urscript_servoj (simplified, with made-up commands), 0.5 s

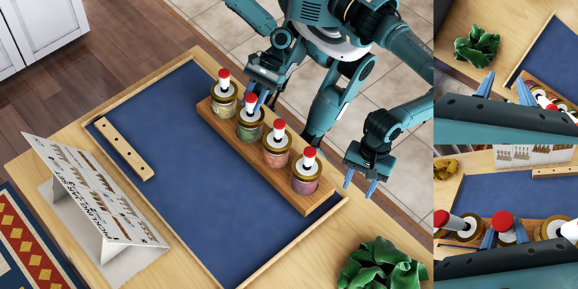R joints 113 -7 -108 104 -119 73 108, 430 136 188, 69 17 -71, 23 -97 0, 31. L joints 119 82 -101 88 -93 94 25, 444 542 262, 25 9 -97, 35 -94 0, 46. Torso joints 369. Base. Camera 1124 849 1497, -34 -43 -84, -76 65 -2
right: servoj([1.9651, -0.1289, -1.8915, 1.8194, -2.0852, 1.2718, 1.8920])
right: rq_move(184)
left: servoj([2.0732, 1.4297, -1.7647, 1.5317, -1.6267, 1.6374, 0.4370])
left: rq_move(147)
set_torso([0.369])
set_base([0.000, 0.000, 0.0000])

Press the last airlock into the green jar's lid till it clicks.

right: rq_move(147)
